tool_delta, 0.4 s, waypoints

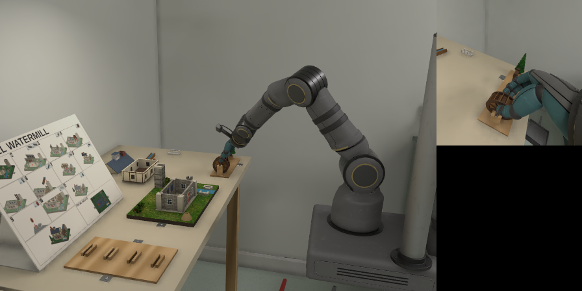R 21 503 1449, -50 86 13, 25 0 97, 22, tips 13 21 104, 20 56 105, 5 55 106. Base. Camera 566, 0 30 95, 100 -1 0

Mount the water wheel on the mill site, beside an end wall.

R500500500500500500483t500502500i500496500m500496500 B500500500
